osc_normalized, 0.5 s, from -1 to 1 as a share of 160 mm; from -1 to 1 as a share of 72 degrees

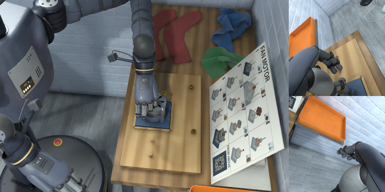R 404 -272 277, 0 0 -100, 100 0 0, 96, tips 15 -12 123, 21 106 124, 4 106 125, -13 107 122, -28 104 102. L 444 118 116, 0 0 -100, -42 91 0, 18, tips 19 -34 123, 24 -67 125, 6 -67 125, -10 -40 66, -21 -39 60. Camera 721 -522 1049, -24 58 -78, 92 38 0

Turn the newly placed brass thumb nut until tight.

[0.001, 0.003, 0.000, 0.000, 0.000, 0.000, -1.00, 0.000, 0.000, 0.000, 0.000, 0.000, 0.000, 0.000, 0.000, 0.000, 0.000, 0.000, 0.000, 0.000, 0.000, 0.000, 0.096, 0.050, 0.002, 0.000, 0.000, 0.000, 0.31, -0.015, 0.037, 0.003, 0.000, 0.000, 0.000, 0.000, 0.000, 0.000, 0.000, 0.000, 0.000, 0.000, 0.000, 0.000]
